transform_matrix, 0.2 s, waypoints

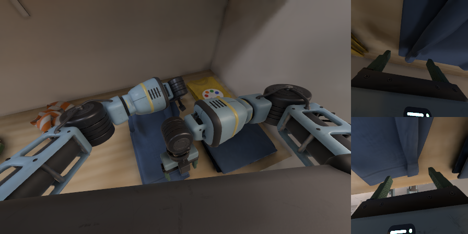R 275 -39 829, -24 -7 -97, 30 -95 0, 96. L 668 -18 826, 59 16 -79, -27 96 -1, 96. Base. Head -6 54. Camera 186 -7 1301, 58 -6 -81, -10 -100 0
right matrix: 0.923 0.299 -0.242 0.275 0.290 -0.954 -0.074 -0.039 -0.253 -0.001 -0.967 0.829; gripper: 0.096
left matrix: -0.762 -0.268 0.589 0.668 -0.215 0.963 0.159 -0.018 -0.610 -0.005 -0.792 0.826; gripper: 0.096
base: 0.000 0.000 0.000
head: -0.100 0.949

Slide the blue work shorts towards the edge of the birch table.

right matrix: 0.924 0.299 -0.240 0.275 0.289 -0.954 -0.075 -0.041 -0.252 0.000 -0.968 0.846; gripper: 0.099
left matrix: -0.762 -0.268 0.589 0.660 -0.215 0.964 0.159 -0.020 -0.610 -0.006 -0.792 0.843; gripper: 0.099
